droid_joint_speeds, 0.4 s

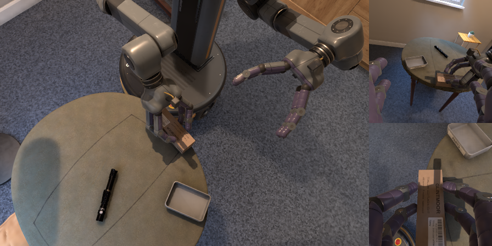R joints 33 -8 -69 94 34 -76 83, 448 381 55, 5 58 -81, 100 -9 0, 42, tips 22 -31 176, 22 30 176, -22 33 176, -22 -33 176. L joints -30 -1 82 128 -85 88 -136, 311 533 241, 90 -16 -40, -9 -98 18, 151, tips 22 88 176, 22 -88 176, -22 -88 176, -22 88 176. Torso joints 538. Camera 731 563 894, -35 -19 -92, -67 74 10

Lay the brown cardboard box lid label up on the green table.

[0.17, -0.03, 0.14, -0.06, 0.16, -0.09, -0.06, 0.72, 0.000, 0.000, 0.000, 0.000, 0.000, 0.000, 0.000, -0.007, -0.002, 0.000, 0.003, 0.000, 0.00, 0.01, 0.00, 0.00, 0.00, 0.00, 0.01, 0.00, 0.000, 0.000, 0.000, 0.000, 0.000, 0.000, 0.000, 0.000, 0.000, 0.000, 0.000, 0.000, -0.003]
